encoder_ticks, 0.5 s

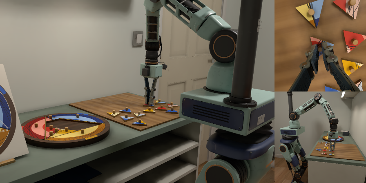R joints -5 53 -37 96 43 45 35, 520 -190 40, 1 0 -100, -100 -4 -1, 10. Torso joints 397. Base. Camera -410 918 410, 66 -72 -22, -73 -68 4
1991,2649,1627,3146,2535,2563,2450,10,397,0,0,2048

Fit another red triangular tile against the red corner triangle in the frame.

1970,2621,1615,3154,2515,2580,2459,7,397,0,0,2048
